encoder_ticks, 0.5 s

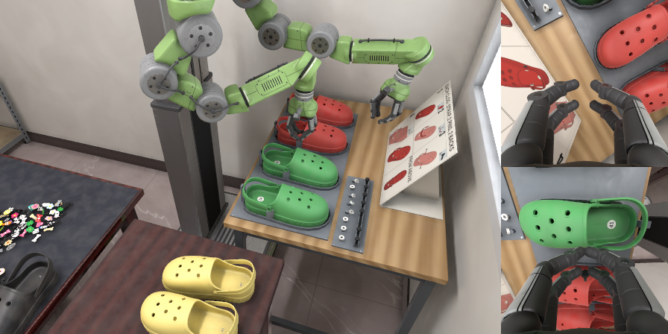R joints -34 -48 88 70 55 -141 -91, 337 -22 139, -1 1 -100, -100 0 1, 0, tips 18 -6 146, 18 8 146, -18 12 147, -18 -12 147. L joints -1 33 41 22 66 -146 32, 585 157 147, -27 -11 -96, -84 51 18, 16, tips 18 16 147, 18 -16 146, -18 -16 147, -18 16 147. Torso joints 722. Base. Camera 547 -1045 898, -28 70 -66, 94 34 -3
1661,1499,3046,2845,2677,446,1012,0,18,-6,146,18,8,146,-18,12,147,-18,-12,147,2035,2425,2515,2301,2800,385,2412,16,18,16,147,18,-16,146,-18,-16,147,-18,16,147,722,0,0,2048

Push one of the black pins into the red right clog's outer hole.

1656,1502,2932,2919,2680,620,923,0,18,-3,145,18,4,145,-18,5,145,-18,-4,144,2035,2425,2514,2302,2799,386,2411,15,18,16,147,18,-16,147,-18,-16,147,-18,16,147,722,0,0,2048
